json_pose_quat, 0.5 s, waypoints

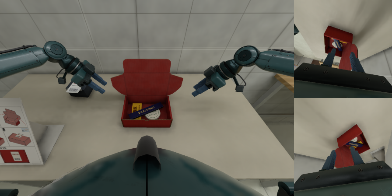R 492 -225 195, 12 51 -85, -90 41 12, 45. L 508 205 201, 3 -58 -82, 100 9 -2, 45. Base. Head 0 48. Camera 108 0 568, 67 0 -74, 0 -100 0
{"right": {"position": [0.492, -0.225, 0.195], "rotation": [0.193, -0.507, 0.818, 0.191], "gripper": 0.045}, "left": {"position": [0.508, 0.205, 0.201], "rotation": [0.217, 0.641, 0.705, -0.213], "gripper": 0.045}, "base": [0.000, 0.000, 0.000], "head": [0.000, 0.838]}

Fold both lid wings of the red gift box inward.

{"right": {"position": [0.556, -0.220, 0.204], "rotation": [0.247, -0.656, 0.671, 0.242], "gripper": 0.040}, "left": {"position": [0.570, 0.189, 0.187], "rotation": [0.240, 0.661, 0.668, -0.242], "gripper": 0.039}}
